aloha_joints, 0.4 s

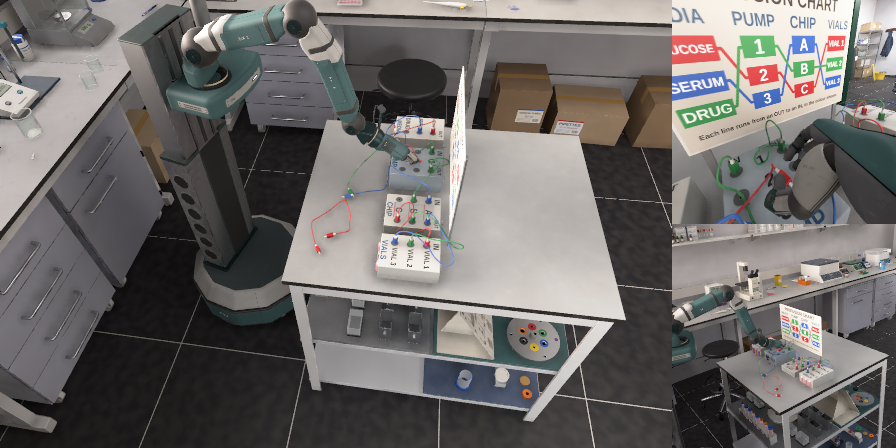R joints -10 65 98 -38 60, 703 148 108, 40 60 -69, 83 -56 0, 12, tips 17 27 106, 17 66 107, 6 43 74. Torso joints 822. Base. Camera 1007 -1030 1173, -30 58 -76, 91 41 -5
[-0.171, 1.126, 1.704, -0.672, 1.044, 0.13, 0.017, 0.027, 0.106, 0.017, 0.066, 0.107, 0.006, 0.043, 0.074, 0.822, 0.000, 0.000, 0.000]

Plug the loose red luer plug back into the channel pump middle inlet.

[-0.223, 1.160, 1.578, -0.579, 1.043, 0.13, 0.017, 0.027, 0.106, 0.017, 0.067, 0.107, 0.007, 0.043, 0.074, 0.822, 0.000, 0.000, 0.000]
